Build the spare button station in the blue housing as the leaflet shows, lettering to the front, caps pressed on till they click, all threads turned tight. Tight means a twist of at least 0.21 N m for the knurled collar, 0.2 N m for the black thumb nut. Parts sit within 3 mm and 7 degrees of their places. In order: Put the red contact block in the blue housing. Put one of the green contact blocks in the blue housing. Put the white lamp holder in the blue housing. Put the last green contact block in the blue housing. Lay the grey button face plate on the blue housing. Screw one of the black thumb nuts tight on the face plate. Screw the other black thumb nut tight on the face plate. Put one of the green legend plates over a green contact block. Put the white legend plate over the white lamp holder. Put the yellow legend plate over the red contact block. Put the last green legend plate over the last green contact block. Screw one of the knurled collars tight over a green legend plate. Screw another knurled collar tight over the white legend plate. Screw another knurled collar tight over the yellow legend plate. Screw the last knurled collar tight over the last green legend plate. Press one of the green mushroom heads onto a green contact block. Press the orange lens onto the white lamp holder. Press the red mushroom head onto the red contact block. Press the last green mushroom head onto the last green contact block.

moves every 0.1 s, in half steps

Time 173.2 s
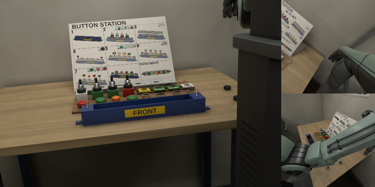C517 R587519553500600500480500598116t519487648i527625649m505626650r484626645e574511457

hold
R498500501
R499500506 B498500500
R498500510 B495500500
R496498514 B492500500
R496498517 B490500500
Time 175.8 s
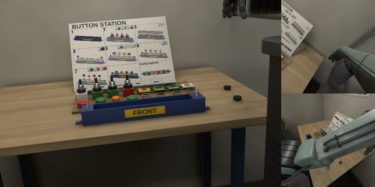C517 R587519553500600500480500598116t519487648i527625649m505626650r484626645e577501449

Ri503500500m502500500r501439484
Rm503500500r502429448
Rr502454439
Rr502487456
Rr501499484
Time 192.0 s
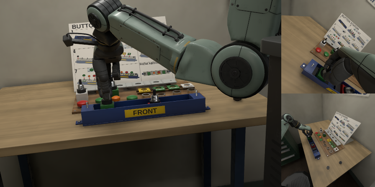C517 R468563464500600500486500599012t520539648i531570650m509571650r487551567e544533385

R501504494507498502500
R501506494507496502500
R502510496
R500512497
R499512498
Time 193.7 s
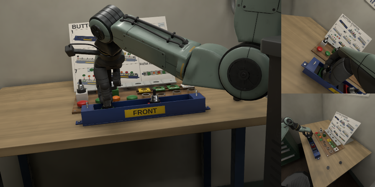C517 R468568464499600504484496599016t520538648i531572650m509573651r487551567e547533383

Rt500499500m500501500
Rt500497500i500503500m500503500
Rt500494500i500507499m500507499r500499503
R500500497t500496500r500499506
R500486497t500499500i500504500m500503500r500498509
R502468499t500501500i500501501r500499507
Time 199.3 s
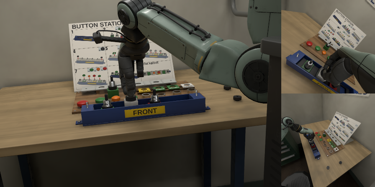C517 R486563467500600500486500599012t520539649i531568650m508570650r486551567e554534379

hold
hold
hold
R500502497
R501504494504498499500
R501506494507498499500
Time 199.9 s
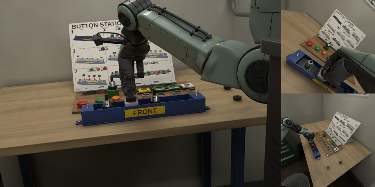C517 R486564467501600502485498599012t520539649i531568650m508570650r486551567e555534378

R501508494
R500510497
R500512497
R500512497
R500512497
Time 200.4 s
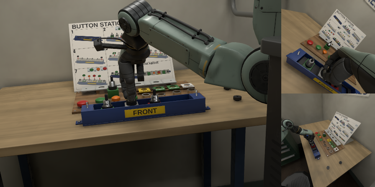C517 R486567466500600503485497599012t520539649i531568650m508570650r486551567e556534377

R500512497
R500512497t500519494i499493498m499488495
R500510497
hold
R502504496
hold
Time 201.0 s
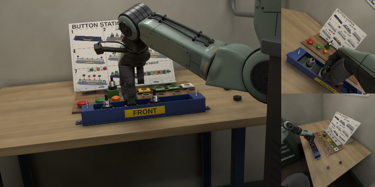C517 R486568467500600504485496599012t520539649i531568650m508570650r486551567e557534377

hold
R502502496t500513496i499495498m499491496
R502500496t500504499i500499500m500497499
Rt500499500i500501500m500501500
hold
Rt500499500i500501500
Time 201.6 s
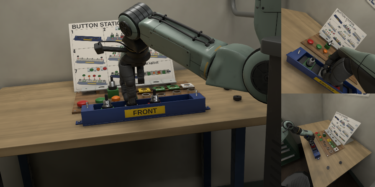C517 R486568466500600503485497599015t520537649i532570650m508572651r486551567e557534377

Ri500501500m500501500
Rt500497500i500503500m500503500
Rt500494500i500509499m500508499r500499504
R500494497t500496500i500509499r500499506
R500476497t500499500i499505500m500503500r501499506
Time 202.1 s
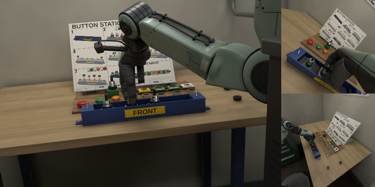C517 R486567466500600503485497599028t520532649i532579649m508580650r486550572e557534377

R497456505t500502500r501499506
R491444523i499499501m500499500r500499506
R483444545t500499500i500501500m500501500r500499505
R476460571497500500500i500501500
R470478592
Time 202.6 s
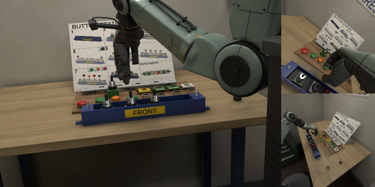C517 R481554479500600502485498599029t520532649i531580650m508580650r487549579e547533387

R467492599
R467500599498500501500
R467502599
R469506595500502500500
R473510584
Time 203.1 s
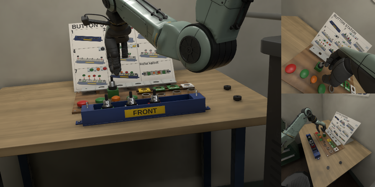C517 R472555506501600499485501599029t520532649i531580650m508580650r487549580e532526409

R479512563501500502500
R488512536
R496510511
R499506498
hold
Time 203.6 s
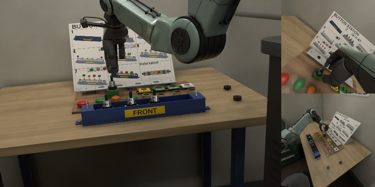C517 R469557514500600500485500599029t520532649i531580650m508580650r487549580e528522415

hold
hold
R496512501
R491524505
R491534508
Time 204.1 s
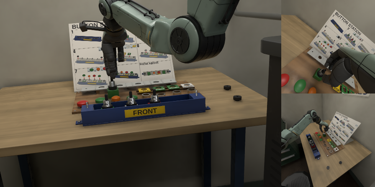C517 R468560515500600500485500599029t520532649i531580650m508580650r487549580e528522416

R491538508t500502500i500498500m500497500
R494534502t500506500i500495500m500494500
R499526498i500495500
R502516496t500505500i500494500m500494500
Rt500505500i500494500m500494500
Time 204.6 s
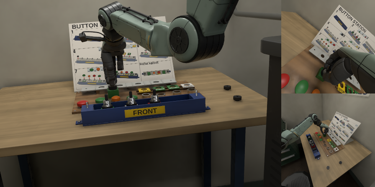C517 R467567516500600500485500599017t520538649i531573650m508573651r487549580e527522416

Rt500505500i500494500m500497500
Rt499499500i500494500m500500499
Rt500508498i499497499m500495498r500500499
Rt501515495i498495497m500491496r500500496
R502498496t502516495
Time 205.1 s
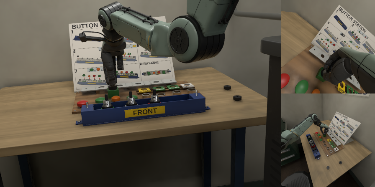C517 R467567516500600500485500599013t520539649i531570650m508572650r487549577e527522416

R506484495i499494498r500500496
R512466490i499493498m499491497r500500497
R533456471t500514496r500500497
R553456451t500515496r500501497
R569466439t501517495i498492498m500490496r500501497
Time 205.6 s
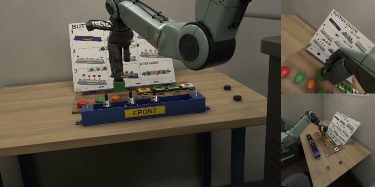C517 R476558509500600501485499599012t520540649i531570650m508571651r487549572e532525411

R576476435t501519494i498491497m500489495r500501497
R578484434t501520493r500501497
R578488434
R579490433r500501498
R578490434
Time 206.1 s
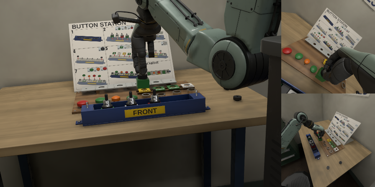C517 R497553491499600501485499599012t520540649i531570650m508571651r487551568e546532394

R579490433
R578492434
R576498432
R575508434
R559526449
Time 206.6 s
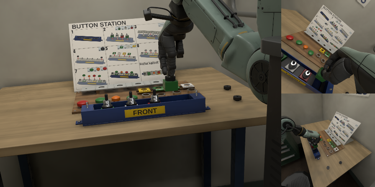C517 R518553474500600501485499599012t520540649i531570650m508571651r487551567e558534374

R537544467
R517548483
R503544495
R500530500
R500516497t500518494i499492497r500501500
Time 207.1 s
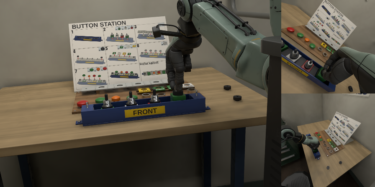C517 R521563472500600500485500599012t520540649i531570650m508571651r487551567e562533365

Rt500516495i499493498m499490496
Rt500514496i499494498m499491496
hold
hold
R500502497503500500500
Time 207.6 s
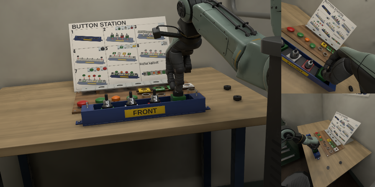C517 R521563472500600500485500599012t520540649i531570650m508571651r487552567e562533364

R501504494506500501500
R501508492506500501500
R501510494
R500512497
R499512498
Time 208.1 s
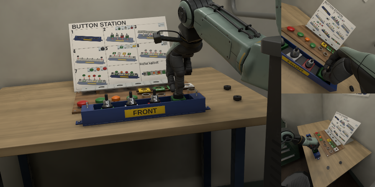C517 R521565471500600503485497599012t520540649i531570650m508571650r487552567e563533361

R500512497
R500512497
R500512497
R500512497
R500510497
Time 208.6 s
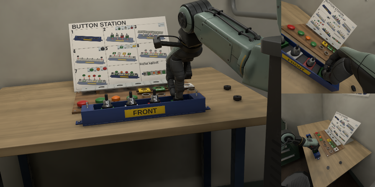C517 R521568471500600503485497599012t520540649i531570650m508571650r487552567e563533361

hold
Rt500516495i498493498
Rt501518494i498492497m500490495
Rt501520493i498491497m500489495
Rt500510498i499496499m500494498
R502500496t500499500i501500500m499500500
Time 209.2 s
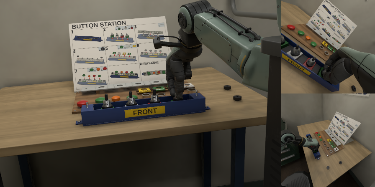C517 R521568471500600503485497599012t520540649i531570650m508572650r487552567e563533361

Ri500501500
Rt500499500m500501500
Rt500499500i499501500
Ri500501500m500501500
Rt500495500i500505500m500505500r500500501
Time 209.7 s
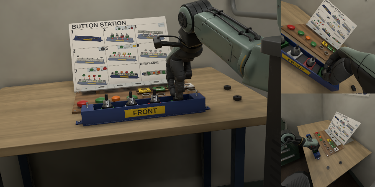C517 R522568471500600503485497599017t520538649i531572650m507574651r487552567e563533360

Rt500495500i500508499m500507499r500498505
Rt500497500m501505499r500499506
Ri500502500m501501500r500499506
R499494498m500499500r500499506
R499478498r500498505
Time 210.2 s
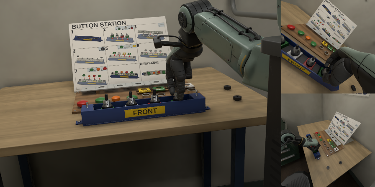C517 R521568471500600503485497599027t520533649i531579650m508579650r487550575e563533361

R497462503r500498504
R493450514
R481452531t500498500i500502500m500502500
R467470558t500494500i500506500m500506500
R457490577497502500500t500491500i500509500m500509500
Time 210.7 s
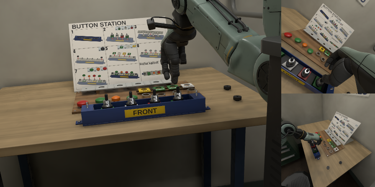C517 R517557479500600503485497599031t520531649i531581650m508581650r487548579e558534373

R452506583t500490500i500510500m500510500
R452514583t500489500i500511500m500510500
R452516581t500489500i500511500m500511500
R454518579t500491500i500509500m500509500
R453520582501502502500
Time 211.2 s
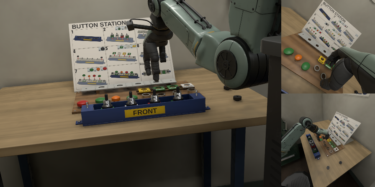C517 R503560502500600501486499599065t519515649i531598650m508598650r487548579e547532396

R453520582
R452520581500502500500
R452520581
R454518579
R458518575
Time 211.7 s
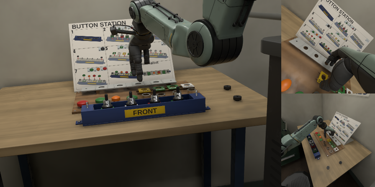C517 R490565525501600500488500599069t519513649i531600650m508600650r487548579e536523418

R464518563501502502500
R473516546
R485512525
R495508509
hold
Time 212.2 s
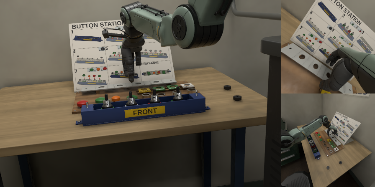C517 R483568537500600499488501599069t519513649i531600650m508600650r487548579e530516428

hold
hold
hold
R494516505
R488532510t500504500i500498500m500498500
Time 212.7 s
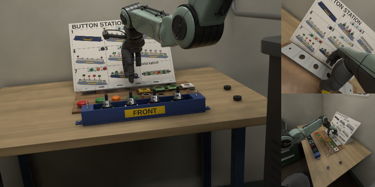C517 R482570537500600500488500599069t519513649i531600650m508600650r487548579e530516429

R489538506t500508500i500495500m500495500
R494534502t500507500m500495500
R499522498i500495500m500495500
Rt500499500i500495500m500495500
R502500496i500495500m500495500
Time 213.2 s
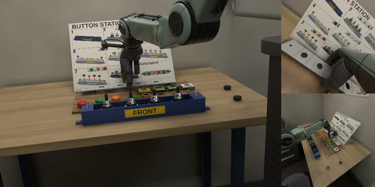C517 R480577539500600500488500599057t519519649i531594650m508594650r487548579e529514430

Rt500505499i499498499m500498499
Rt501517497i499496499m500495498r500501497
Rt502526495i499491498m500491497r500500496
Rt502526495i499489499m500489497
Rt502526495i499486498m500487497r500500497
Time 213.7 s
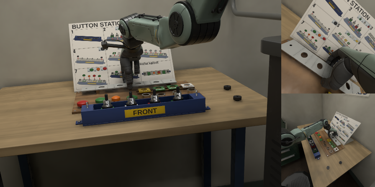C517 R481577539500600500488500599053t520521648i531593650m508593650r487548576e529514430

Rr500500497
R502498496r500500497
Ri499487498r500501497
Rr500501497
hold
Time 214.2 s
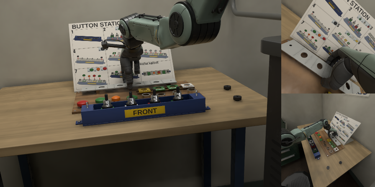C517 R481577539500600500488500599053t520521648i531592650m508592650r487549571e529515430

R500498497r500501497
R502490496
R502476493
R504466476r500502499
R508460452
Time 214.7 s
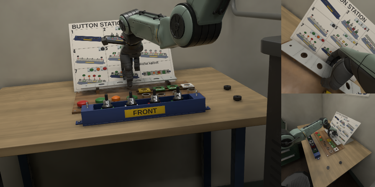C517 R481573537500600500489500599053t520521648i531592650m508592650r487551568e530516428

R513462430
R516468415
R518476405499498498500
R517482404
R517486404
